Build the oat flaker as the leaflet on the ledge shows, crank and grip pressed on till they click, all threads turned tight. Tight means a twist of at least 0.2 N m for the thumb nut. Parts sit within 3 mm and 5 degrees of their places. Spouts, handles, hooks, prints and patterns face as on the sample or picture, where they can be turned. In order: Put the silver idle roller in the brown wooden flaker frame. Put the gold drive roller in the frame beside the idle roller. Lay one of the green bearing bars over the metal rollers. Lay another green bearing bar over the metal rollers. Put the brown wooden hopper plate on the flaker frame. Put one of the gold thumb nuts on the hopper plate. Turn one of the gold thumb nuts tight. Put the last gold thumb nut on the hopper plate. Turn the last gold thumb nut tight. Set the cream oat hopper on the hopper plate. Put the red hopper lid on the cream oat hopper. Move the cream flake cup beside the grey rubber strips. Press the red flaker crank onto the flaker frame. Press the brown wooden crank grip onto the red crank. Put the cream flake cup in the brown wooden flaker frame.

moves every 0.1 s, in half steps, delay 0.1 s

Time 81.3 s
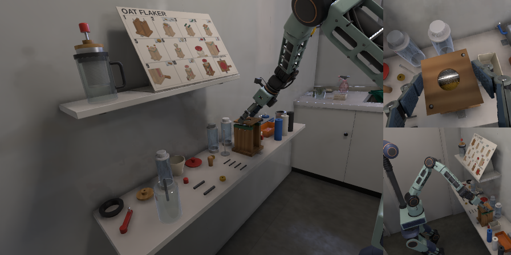C519 R563574484457576548573498568091e576475378

R500512500
R500510500
R500510500
R500508500
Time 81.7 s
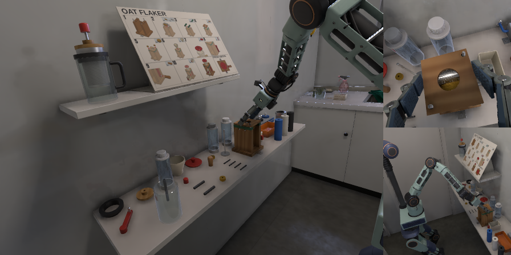C519 R563576485457576548573498568091e575476379

R500500500500500500500
hold
hold
hold
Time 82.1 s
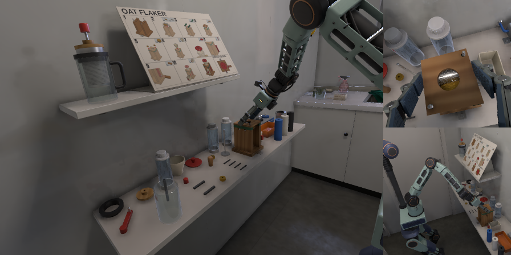C519 R563576485456576548573499568091e576476379

hold
hold
R500500500501500498515
hold
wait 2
